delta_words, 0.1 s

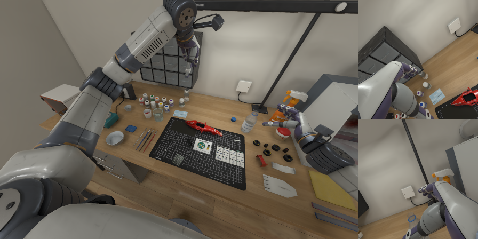R 416 361 387, -50 37 79, 72 -34 61, 96, tips 15 -12 123, 21 106 124, 4 106 125, -13 107 122, -28 104 102. L 51 212 517, 0 100 0, -34 0 -94, 96, tips 15 12 123, 21 -106 124, 4 -106 125, -13 -107 122, -28 -104 102. Base. Head 20 45. Camera 557, 0 71 71, 100 0 0

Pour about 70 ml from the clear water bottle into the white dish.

R right 10 down 10 near 2 tipnear 2 cw 4 tipleft 10t500500500r500500500l500500500 L right 0
